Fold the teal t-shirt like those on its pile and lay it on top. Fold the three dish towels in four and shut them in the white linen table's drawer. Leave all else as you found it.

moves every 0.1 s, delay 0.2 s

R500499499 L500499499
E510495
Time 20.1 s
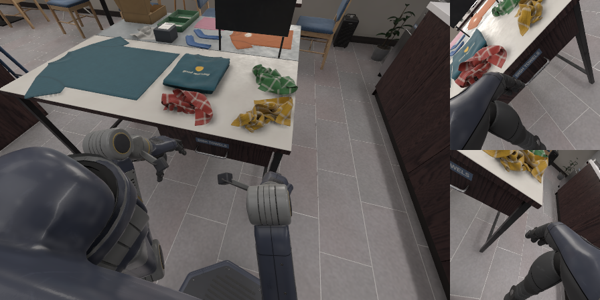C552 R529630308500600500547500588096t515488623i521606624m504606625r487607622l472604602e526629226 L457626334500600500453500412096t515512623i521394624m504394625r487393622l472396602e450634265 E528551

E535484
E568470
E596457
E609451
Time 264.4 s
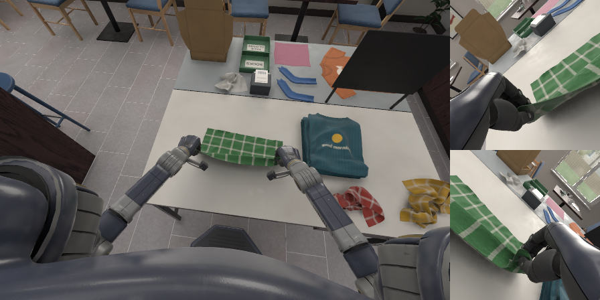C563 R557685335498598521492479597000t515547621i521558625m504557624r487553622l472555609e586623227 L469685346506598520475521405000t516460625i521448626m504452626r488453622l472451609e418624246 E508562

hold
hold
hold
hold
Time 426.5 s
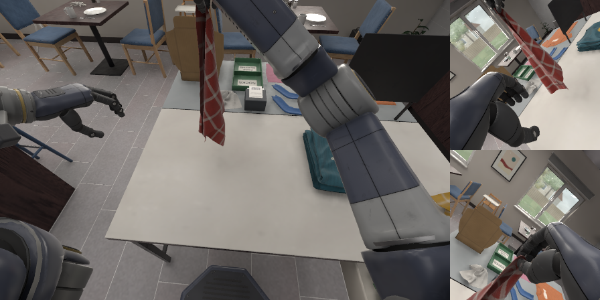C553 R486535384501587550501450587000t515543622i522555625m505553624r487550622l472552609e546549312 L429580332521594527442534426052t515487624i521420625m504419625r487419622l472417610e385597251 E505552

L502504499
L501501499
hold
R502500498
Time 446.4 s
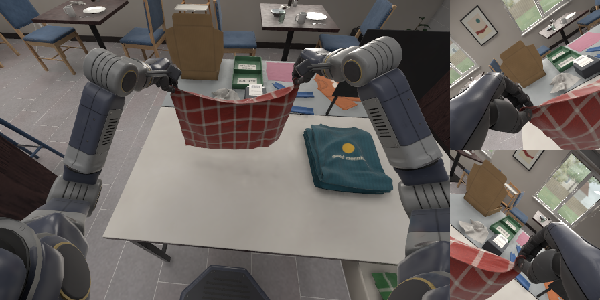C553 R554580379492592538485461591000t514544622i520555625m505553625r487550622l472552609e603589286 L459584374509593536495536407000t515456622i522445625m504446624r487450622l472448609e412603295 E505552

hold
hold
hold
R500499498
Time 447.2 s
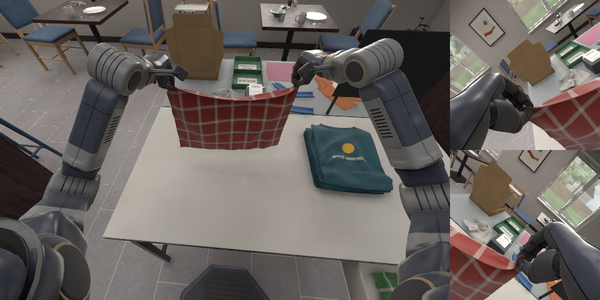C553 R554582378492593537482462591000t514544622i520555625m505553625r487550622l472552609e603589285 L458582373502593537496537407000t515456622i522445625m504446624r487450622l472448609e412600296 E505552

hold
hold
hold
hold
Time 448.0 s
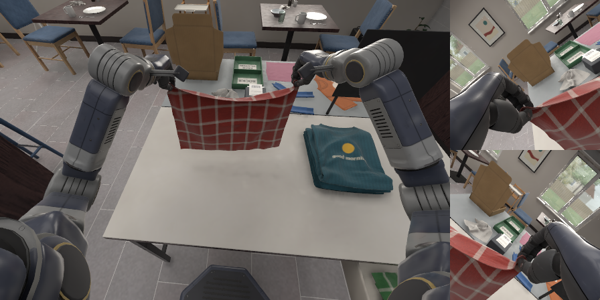C553 R554582378492593537482462591000t514544622i520555625m505553625r487550622l472552609e603589285 L458582373502593537496537407000t515456622i522445625m504446624r487450622l472448609e412600296 E505552

hold
hold
hold
hold
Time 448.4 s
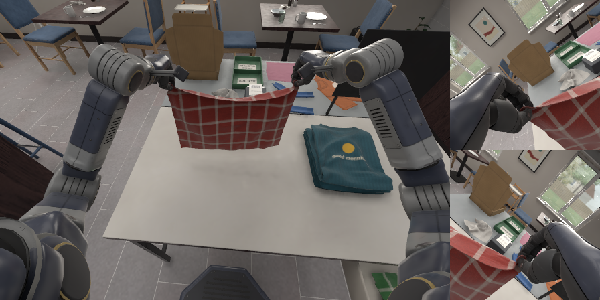C553 R554582378492593537482462591000t514544622i520555625m505553625r487550622l472552609e603589285 L458582373502593537496537407000t515456622i522445625m504446624r487450622l472448609e412600296 E505552

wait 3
R501500490499500499500e505498497 L500500489499500500500
R502501480498500499500 L500501479497499500500
R503503471496500499500 L500503472496499500500
R503506468495500499500 L500506468495500501500e496502494
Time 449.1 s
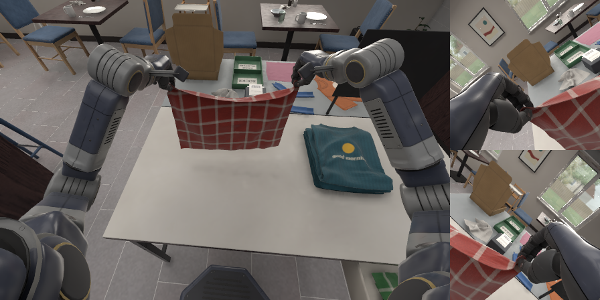C553 R554582377492593536481463591000t514544622i520555625m505553625r487550622l472552609e604588284 L458582371502593537496537407000t515456622i522445625m504446624r487450622l472448609e412601296 E505552

R503510472494500499500 L500510472494501501500
R502513479494500499500 L500513479494500500500
R501515488494500499500 L500516488493500500500
R500518495493500499500 L500518495493500500500
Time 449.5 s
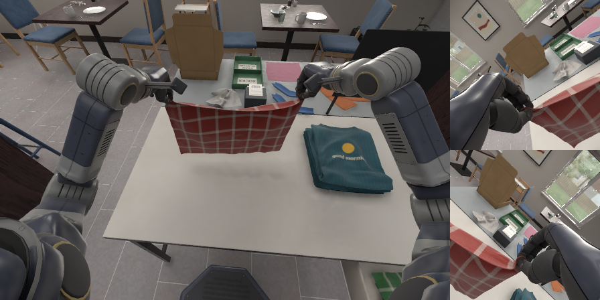C553 R556585365494595530481470593000t514544622i520555625m505553625r487550622l472552609e607591279 L458585359501595530496530405000t515456622i522445625m504446624r487450622l472448609e411602294 E505552

R500523501493500498500 L499523501494500500500
R499526504494499499500e497504500 L499526504494500501500
R499525507 L499525507
R500521511499500499500 L499521511499500500500
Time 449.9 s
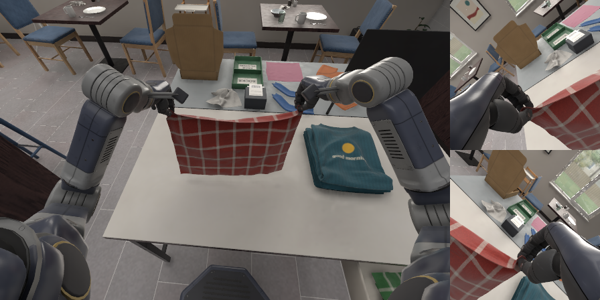C553 R556593362496598520481479596000t514544622i520555625m505554625r487550622l472552609e607593278 L458594356501598521496521402000t515456622i522445625m504446624r487450622l472448609e412606291 E505552

R499519516 L499519515
R498518520 L499518520e501503498
R498517523 L499517523
R498515524 L498515524
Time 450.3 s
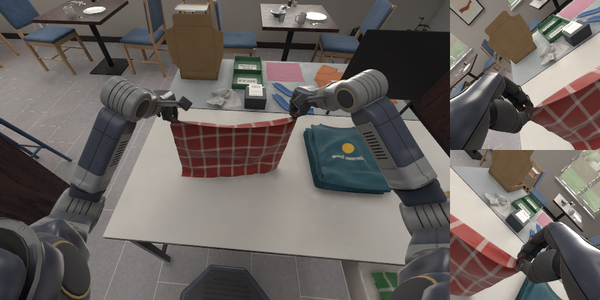C553 R556604367496599517480483596000t514544622i520555625m505554625r487550622l472552609e605596278 L458604361501599517496517402000t515456622i522445625m504446624r487450622l472448609e413611287 E505552

R499514524 L498514523
R499513523502500501500 L498513523502500500500
R499512522e493498509 L499512522
R499512521503501500500e493497509 L499512522503500500500
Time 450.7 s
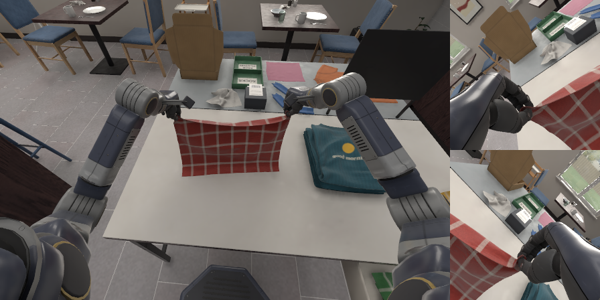C553 R555611378497599516480483596000t514544622i520555625m505554625r487550622l472552609e601596283 L457611372501599517496517401000t515456622i522445625m504446624r487450622l472448609e414610288 E505552

R498510523503501500500 L498511523503500500500
R498510523503500501500 L498511523503500500500
R499509524503500501500 L498510524
R499509524503500500500 L499508524503500500500
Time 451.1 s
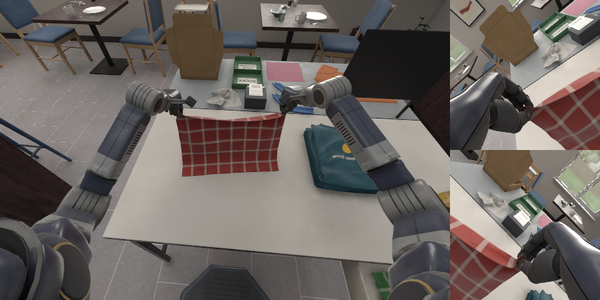C553 R554617388496598520481480596000t514544622i520555625m505554625r487550622l472552609e597595287 L456617383500598520495520402000t515456622i522445625m504446624r487450622l472448609e416610290 E505552

R499507519 L499506519e502494508
R499504513502500500500 L499504513502500500500e500495506
R499500506 L499501506
hold
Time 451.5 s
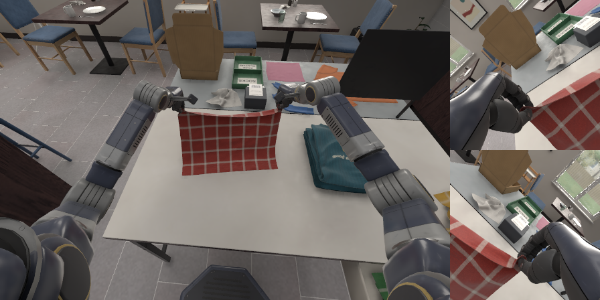C553 R554621399495597523480477595000t514544622i520555625m505554625r487550622l472552609e592594291 L456621393500597523495523403000t515456622i522445625m504446624r487450622l472448609e418608293 E505552

hold
hold
hold
R500501499 L500500499
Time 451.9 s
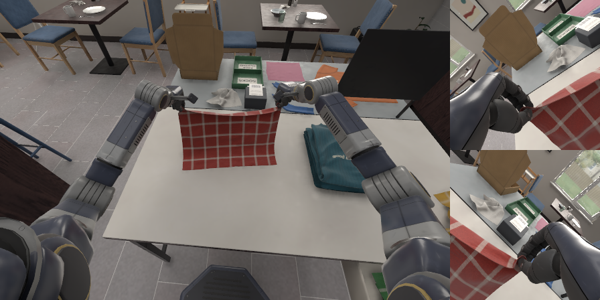C553 R554621401495597524480476595000t514544622i520555625m505554625r487550622l472552609e591594292 L456622395501597524495524403000t515456622i522445625m504446624r487450622l472448609e418607293 E505552

R500506499e499504501 L500506499e501505501
R500513498e500512502 L500514499e501514501
R500520499e499520501 L500521499e501520501
R500525499e498523501 L500524499e501522500
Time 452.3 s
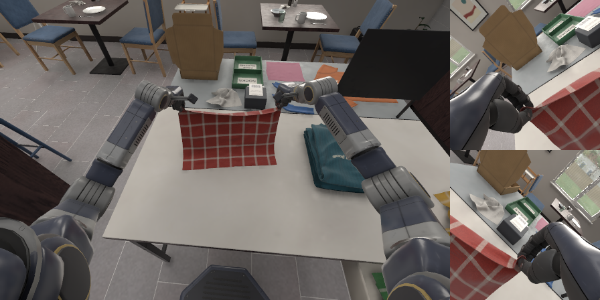C553 R554622401495597524480476595000t514544622i520555625m505554625r487550622l472552609e591594292 L456622395501597524496524403000t515456622i522445625m504446624r487450622l472448609e418608293 E505552

R500525499e498522500 L500524499e501522500
R500521498e499521501 L500521498e501521500
R500519498e499520501 L500519498e501520501
R500518498e499519502 L500518499e500519502
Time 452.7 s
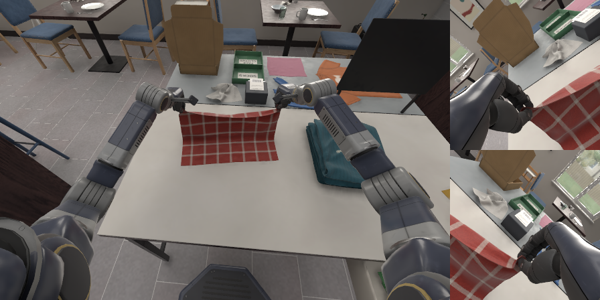C553 R554623401495597524480476595000t514544622i520555625m505554625r487550622l472552609e591594292 L456624395501597524495524403000t515456622i522445625m504446624r487450622l472448609e418608293 E505552

R500516499e499518502 L500516499e500518503
R500509499e499513503 L500510499e500513503
hold
hold
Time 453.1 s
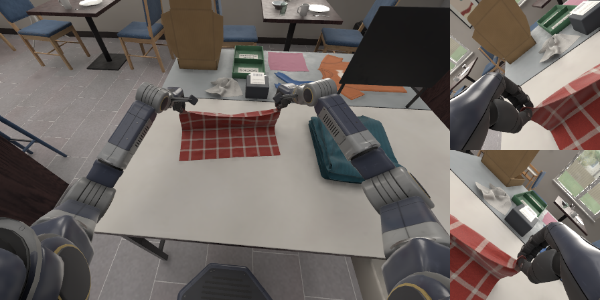C553 R554623401495597524481476595000t514544622i520555625m505554625r487550622l472552609e591594292 L456623395501597524496524403000t515456622i522445625m504446624r487450622l472448609e418608293 E505552

hold
hold
hold
hold
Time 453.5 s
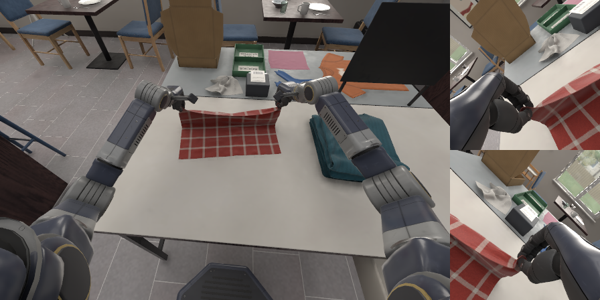C553 R554621401495597524480476595000t514544622i520555625m505554625r487550622l472552609e591593292 L456622395501597524495524403000t515456622i522445625m504446624r487450622l472448609e418608294 E505552

hold
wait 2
R500501495 L500501494501500500500
R499503490501500501500 L499502488
R499506484503500501500 L498505483502499500500
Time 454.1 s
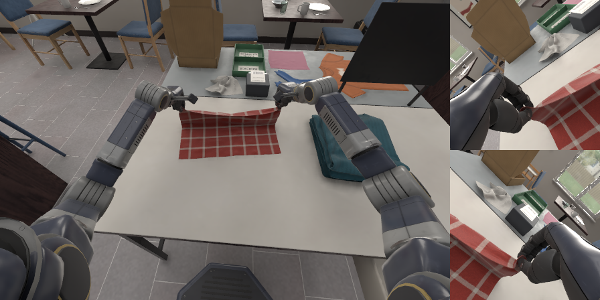C553 R554621401495597524480476595000t514544622i520555625m505554625r487550622l472552609e591594292 L456622395501597524495524403000t515456622i522445625m504446624r487450622l472448609e418608293 E505552

R499508480503499500500 L499507479503499499500
R499510480503499500500 L499509478503499499500
R498511481503500501500 L499510479503500500500
R498512482503500501500 L499511480503500500500
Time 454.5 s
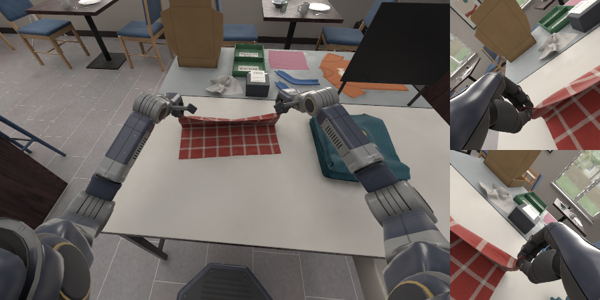C553 R553625394494596527480472594000t514544622i520555625m505554625r487550622l472552609e593599287 L455625388501596528497528404000t515456622i522445625m504446624r487450622l472448609e417613287 E505552

R499512482 L499512481502500500500
R500514483502499500500e502513483 L500514483502500500500e504513479
R501516483502500501500e502513482 L501515484502500500500e505512478
R501517484502500501500e499515481 L501516484502500500500e509513477
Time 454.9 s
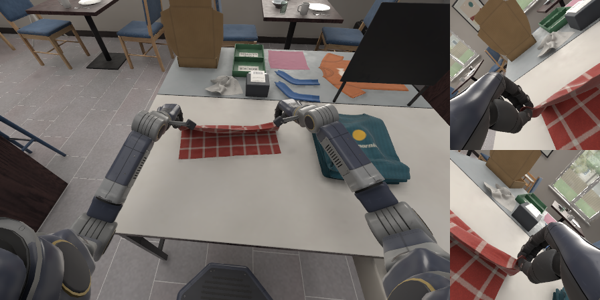C553 R553630387493595531480468593000t514544622i520555625m505554625r487550622l472552609e594607278 L455630380501595532497532405000t515456622i522445625m504446624r487450622l472448609e419621276 E505552

R501516484 L501517484502500500500e511513476
R501517485502500500500 L501518485
R502517486502500500500 L501518485501500500500
R501518486 L501518486502500500500
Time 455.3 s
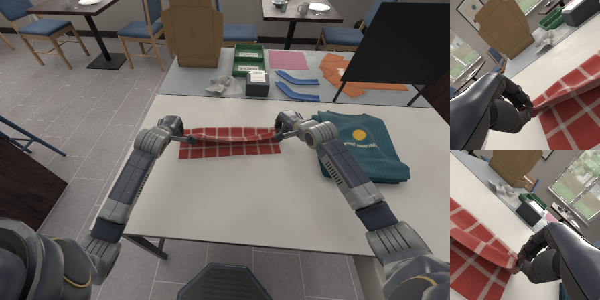C553 R553637380492594534480465592000t514544622i520555625m505554625r487550622l472552609e594613270 L455637373501594535497535406000t515456622i522445625m504446624r487450622l472448609e423627265 E505552

R501518486501500500500 L501518487
R500518487 L501518487
R500518488 L500518488
R501514491501500500500 L500515490501500500500
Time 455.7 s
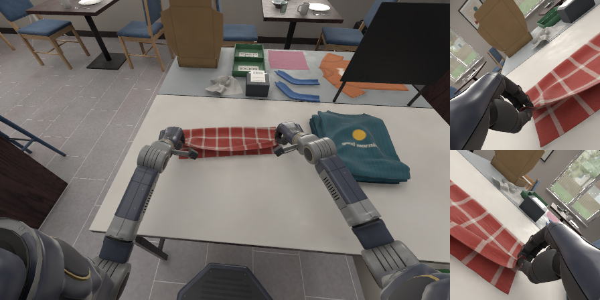C553 R554646374492593536480463591000t514544622i520555625m505554625r487550622l472552609e591619261 L456645368501593536497536407000t515456622i522445625m504446624r487450622l472448609e431631255 E505552

R500510493 L500511493
R500505496 L500506496
hold
R500500499
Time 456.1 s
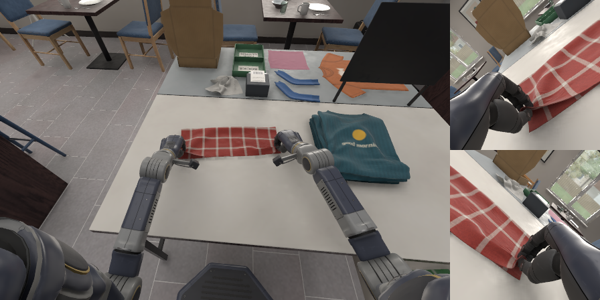C553 R554651371492593537480462590000t514544622i520555625m505554625r487550622l472552609e589623255 L456651364501593537497537407000t515456622i522445625m504446624r487450622l472448609e439633247 E505552

hold
hold
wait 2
R499499500 L499498499
hold
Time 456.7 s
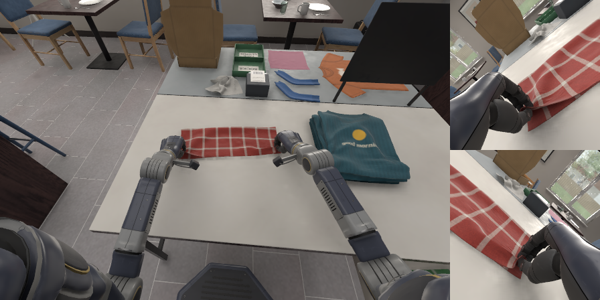C553 R554652371492593537480462591000t514544622i520555625m505554625r487550622l472552609e588623255 L456651364501593537497537407000t515456622i522445625m504446624r487450622l472448609e440633247 E505552

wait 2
Rt503512495i500491497 Lt502487495i498511496
Rt502504499i500496499m500500499r500504500l500504500 Lt501495498i499505498m500499500r500496500l500496500
R500499499499500500500t501494501i501502500m499504500r500508500l500505500 L500500499499500500500t500505501i500499499m500496501r500492500l500494500
R500499499498500500500t501490502i500505500m499506500l500508500 L500499499498500500500t501510502i500496500m500494501r500492500l500492500
Rt501487502i500507500m500508501r500508500 L500499499t501513502i500493500m500492501r500492500l500493500
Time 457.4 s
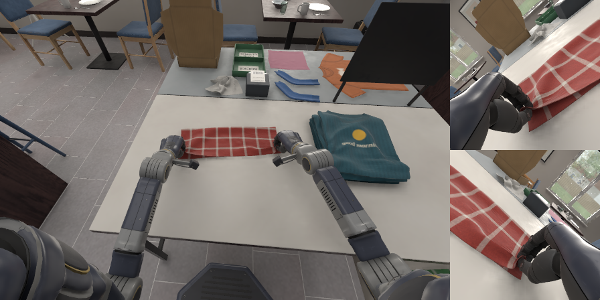C553 R554652371492593537480462591000t514544622i521555625m505554625r487551622l472553609e588623255 L456651364501593537497537407000t514456622i521445626m504446624r487449622l473447609e439633247 E505552

R500499499499500500500t500491502m500505501l500507500 L500499498499500500500m500495500l500494500
R500499498498500500500t500494501i500505501m500505501r500507500l500507500 L501500498498500500500t500507500i500494500m500495500r500494500l500493500
Rt500497500i500504500m500504500l500506500 L500499498t500503500
R499499498499500499500t500496500i500505500m500505500r500506500l501506500 L499499498499500500500t500504500i500495500m500495500r500494500l500494500
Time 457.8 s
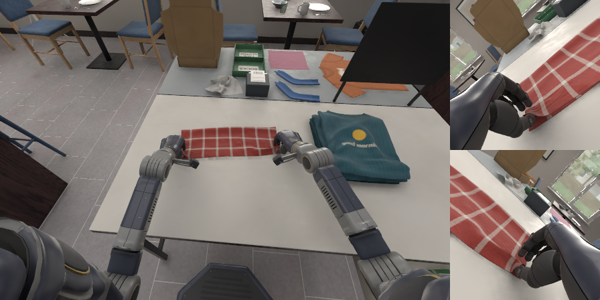C553 R554652371492594535480465591015t515532624i521562625m504562625r487561622l472562609e589623256 L456651364501594535497535406015t515468624i521439625m504438625r487439622l472438609e438633248 E505552

R500499498499500499500t500498500i500502500m500502500r500502500l501503500 L499499498499500500500l500496500
R500498497499500500500t500494500i500505500m500505500r500505500l500505500 L500499497499500500500t500505500i500495500m500494500r500494500l500494500
R500498496499500500500t500496500i500503500m500503500r500503500l500503500 L500499496499500500500m500497500l500497500
R501499495t500493500i500506500m500506500r500506500l500506500 L499499495t500506500i500495500m500495500r500495500l500495500
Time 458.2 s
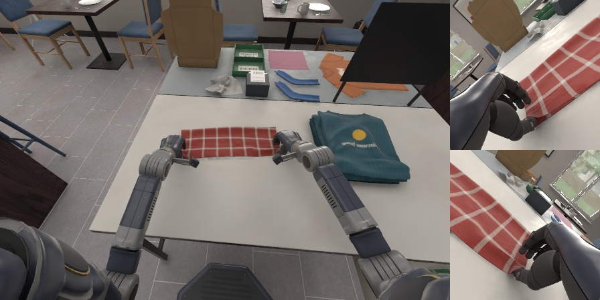C553 R554652371493594532480467592024t515528625i521567625m504566625r487567622l473569609e589622257 L456651364501594533497533406024t515473624i521433625m504433625r487433622l472431609e437633249 E505552

R501499495t500497500i500503500m500503500r500503500l500503500 L499498494
R501498494t500494500i500506500m500506500r500506500l500506500 L499498494t500506500i500494500m500494500r500495500l500494500
R502498493t500497500i500503500m500503500r500503500l500503500 L499498494499500500500i500497500m500496500l500497500
R502498494499500500500t500494500i500506500m500506500r500506500l500506500 L498498494t500506500i500494500m500494500r500494500l500494500
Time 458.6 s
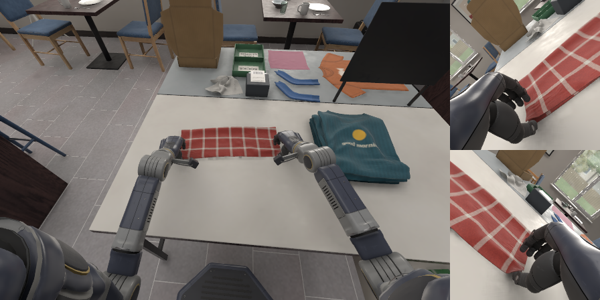C553 R554651369493595532480468592035t515522625i521572625m504572625r487572622l473574610e589622256 L456651362501595532497532405035t515478624i521428625m504428625r487427622l472425609e439633247 E505552

R502497495t500497500i500502500m500503500r500502500l500502500e505497499 L498497494t500504500i500497500m500497500r500496500l500497500
R502495495499500499500t500494500i500506500m500506500r500506500l500506500 L499496494499500500500t500506500i500494500m500495500r500494500l500495500
R502493496498500499500t500497500i500503500m500502500r500503500l500503500 L499493495498500500500t500503500i500497500r500497500
R502486497498500500500t500494500i500506500m500506500r500506500l500505500 L498486497498500500500t500505500i500495500m500495500r500495500l501496500
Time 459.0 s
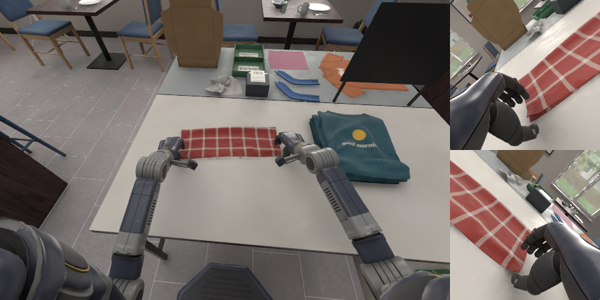C553 R555650367493595531480468593046t515516625i521577625m504578626r487578622l472580610e590623254 L455650360501595531497531405047t515484624i521422625m504422625r487421622l472419609e441634245 E505552

R502479497497500500500t500497500i500503500m500503500r500503500 L497479497497500500500r500497500l500497500e477496515
R501473497497500499500t500494500i500506500m500506500r500506500l501503500 L497473497497500500500t500506500i500495500m500495500r500495500l500494500e471494521
R501469498497500499500t501497500i500503500m500503500r500503500l500503500 L497470497497500500500t500503500i500497500m500497500r500497500l500497500
R502473498t501495500i500504500m500504500r500504500l501502500 L498473498498500500500t500504500i500496500m500496500r500496500l500498500
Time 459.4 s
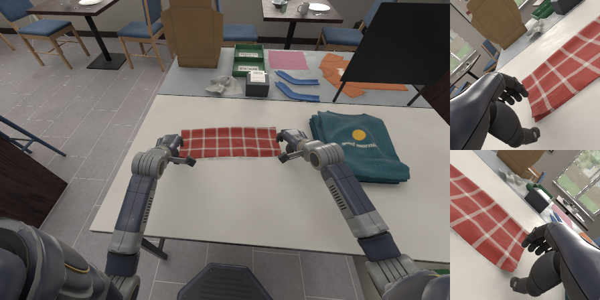C553 R556646366493596528480471594055t515512625i521582625m504582626r487583622l472585610e592621256 L455646358501596529497529404056t515489624i521418625m504418625r487417622l473415609e436633249 E505552

R501480499499500500500l500503499 L499480499498500500500l500499500
R501489499499500500500i500502500 L500489499
Rt500499500
hold
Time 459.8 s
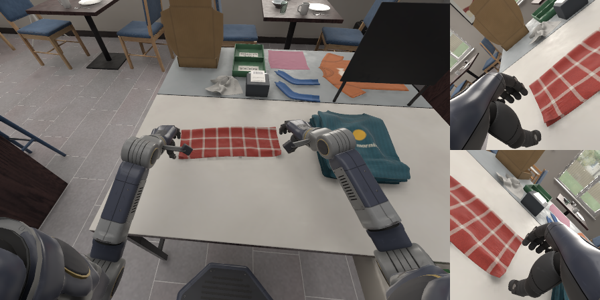C553 R557634365494597525480475595066t515506625i521587625m504587626r487588622l473588609e596616260 L454633357501597524497524403066t515494624i521413625m504413625r487412622l472412610e427630257 E505552

hold
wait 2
L499501499
hold
hold
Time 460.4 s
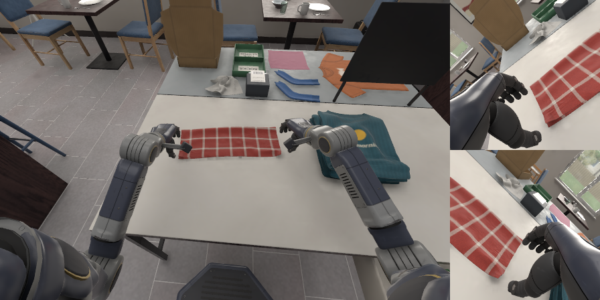C553 R557633365494597524480475595067t515505625i521588625m504588626r487588622l473587610e597616261 L454632357501597524497524403067t515494624i521412625m504412625r487411622l472411609e426629258 E505552

hold
B504502496
B515504486
B526506475
B530506471
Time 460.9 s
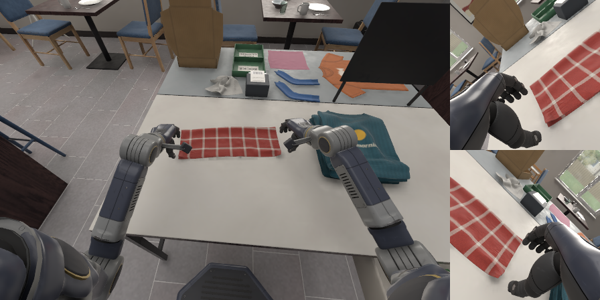C553 R557633365494597524480475595067t515505625i521588625m504588626r487588622l473587610e597616261 L454632358501597524497524403067t515494624i521412625m504412625r487411622l472411609e426630258 E505552

B525505477
B512503489
hold
hold
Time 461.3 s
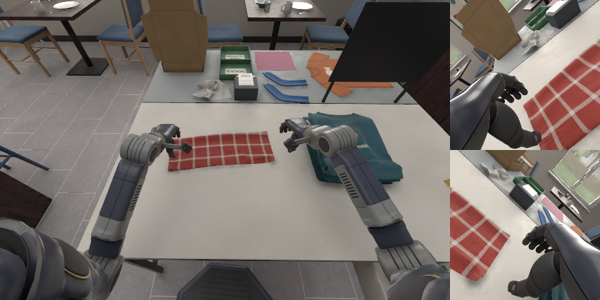C553 R557634364494597523480476595067t515505625i521588625m504588626r487588622l473587610e597616259 L454633357501597523497523403067t515494624i521412625m504412625r487411622l472411609e426629256 E505552

hold
hold
hold
hold
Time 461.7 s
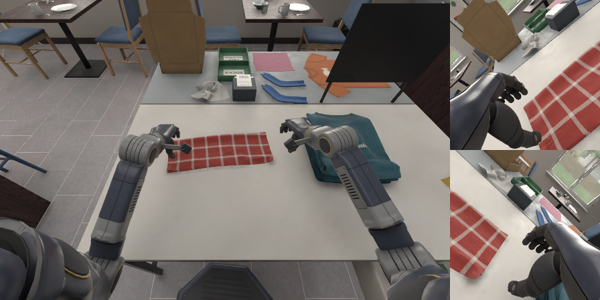C552 R557632365494597525480475595067t515505625i521588625m504588626r487588622l473587610e597616262 L454632358501597524497525403067t515494624i521412625m504412625r487411622l472411609e427630259 E505552

hold
hold
hold
R502497499501500500500 L504500501499504500500t500501500i500499500m500499500l500498499
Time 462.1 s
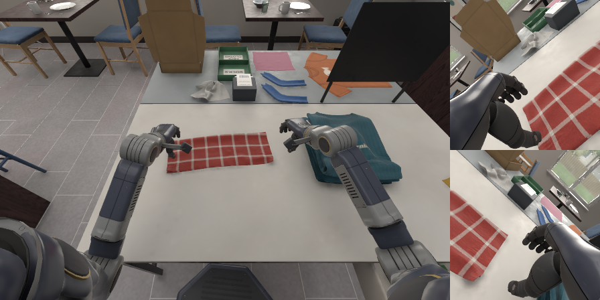C553 R557633365494597524480476595067t515505625i521588625m504588626r487588622l473587610e597616260 L454633357501597524497524403067t515494624i521412625m504412625r487411622l472411609e426629257 E505552

R504494498501501500500 L509500503499508501500t500502500i500498500m500498500r500498500l500497499
R507490496502502500500t500505500i500497500m500498500 L514500503498511501500
R509487494503502500500t500501500i500499500m500499500r500499500l499502499 L518500504497515501500t500503500i500498500m500497500r500497500l500496499
R510486494504502501500t500504500i500497500m500498500 L519500505497517501500m500498500
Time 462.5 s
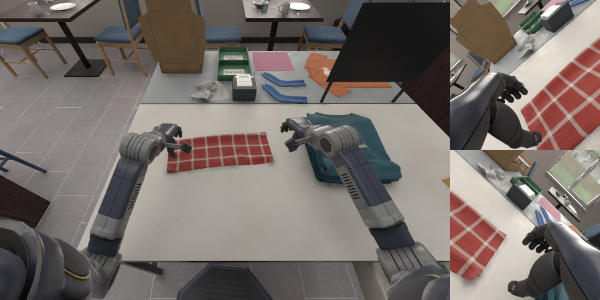C553 R558632364495597525480475595067t515505625i521588625m504588626r487588622l473587610e597616260 L456633358502597523491523403069t515495624i521411625m504411625r487411622l473411609e425629259 E505552

R510487494504502501500t499500500i500499500m500499500 L519500505497517501500t500503500i500497500m500498500r500498500l500497499
R509488494503502500500t500499500i500501500m500500499l499504499 L519501505497516501500
R509487494503502500500t500499500i500501500l500501500 L519502505498516501500t500502500i500497500m500498500r500498500l500497499
R510487494503502501500l500501499 L518502505498517501500m500498500
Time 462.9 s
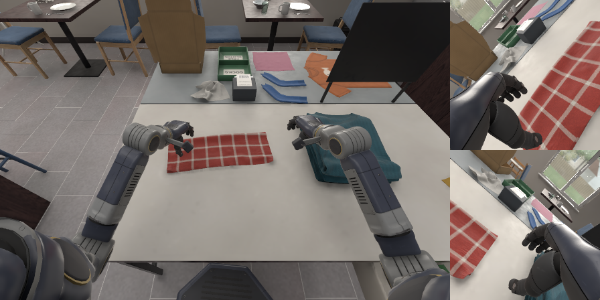C553 R563626363495595530484469594062t515509625i521585625m504586626r487587622l473586610e597617257 L464633360505598517468518407074t515498624i521409625m504409625r487408622l473408608e419624268 E505552

R510487493503501501500m500500501r500499500 L518502504497517501500t500502500i500498500m500497500r501497500l500498499
R510487493503502500500t500504500i500497500m500498501 L517502504497516501500e493484523
R509487494503502500500t500501500i500498500r500498500 L517502505497516501500t500502500i500498500m500498500r500498500l500498499
R510487494503502500500t500506500i500497500m500498500l499503499 L516502505498517501500
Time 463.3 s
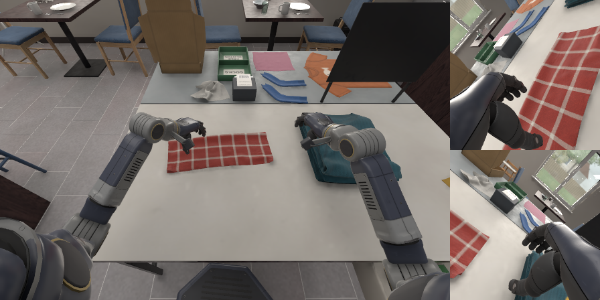C553 R567621360495594535486465593064t515508625i521586625m504586625r487587622l473585610e598618253 L473634363506599511445513418079t515500624i521406625m504406625r487406622l473405607e416619277 E505552

R510488493503502500500t500499500i500500499r500498500 L516503505499517501500t501502500i499498500m500498500r500498500l499497499
R510488492504501501500t500504500i500497500m500498500l499502499e503499492 L516505504500516501500l499497499
R509487492504501501500t500499500i500499500m500499500r500498500l499503499 L516506504499516502500t500502500i500498500m500498500r500498500l499496498
R510487493503502500500m500499500l499503499 L515506504499517502500i500499500l500498499
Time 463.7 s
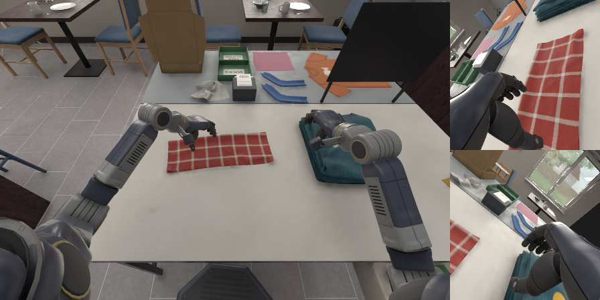C553 R571615358496592539490461591057t515511625i521583625m504584626r487585622l474584611e598618250 L480636365506600506425509434083t515502624i521404625m504404625r487404622l473405607e415612286 E505552

R509488493503502500500t500500499r500498500l499504498 L515507504499517501500t500502500i500499500m500498500r500498500l500498499
R509488492503501500500t500505499i500497500m500498499l499502498 L514508505499516501500
R510487492503501500500t500502500i500499500m500498500r500498500l499505498 L514509505500516502500t500502500i500498500m500498500r500498500l500497498
R510488492503502500500t500505500i500496500m500497500l499499499 L514509504500517502500t500501500i500499500
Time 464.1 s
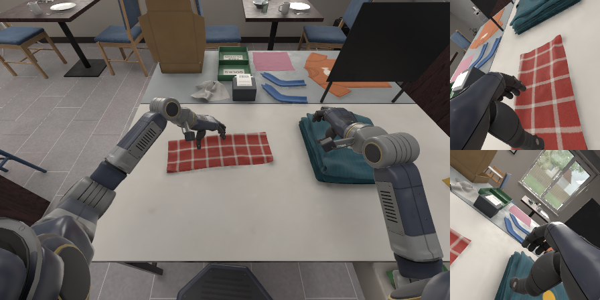C553 R576610355496590544492456589057t515511625i521582625m504583626r487583622l474583611e599618247 L487639367505600503411506455087t515504624i521402625m504402625r487402622l472403606e418607294 E505552

R509489492503502500500t500500501i500499500m500500501l500499499 L514509504499516502500t500501500i500499500
R507490494503501500500t500499500m500499500 L511507503500513501500m500499500
R505493495502501500500i500501500l500499500 L507505501500509501500
R502496497 L503503500500505501500
